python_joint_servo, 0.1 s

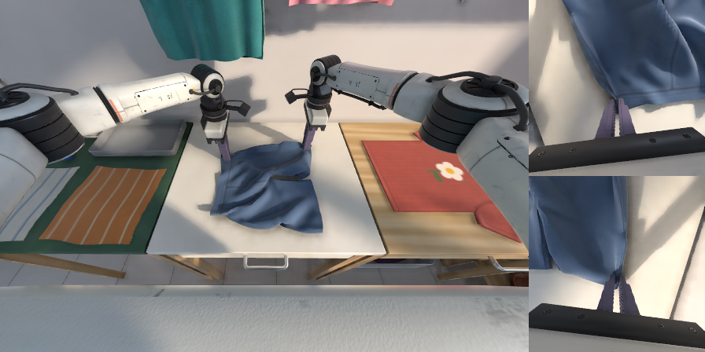R joints 87 12 -103 43 -82 79 -60, 620 -156 815, 0 0 -100, 100 0 0, 11. L joints 84 21 -94 67 -93 82 -44, 566 134 815, 0 0 -100, -100 1 0, 8. Torso joints 324. Base. Head 0 54. Camera 142 0 1283, 58 0 -81, 0 -100 0
right.servo_j([1.519, 0.210, -1.790, 0.745, -1.435, 1.383, -1.039])
right.gripper.move(0.011)
left.servo_j([1.465, 0.368, -1.640, 1.165, -1.623, 1.432, -0.776])
left.gripper.move(0.008)
torso.move(0.324)
base.move(0.000, 0.000, 0.000)
head.move(0.000, 0.951)

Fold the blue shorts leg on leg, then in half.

right.servo_j([1.517, 0.212, -1.791, 0.750, -1.437, 1.377, -1.035])
right.gripper.move(0.008)
left.servo_j([1.462, 0.367, -1.642, 1.161, -1.625, 1.430, -0.777])
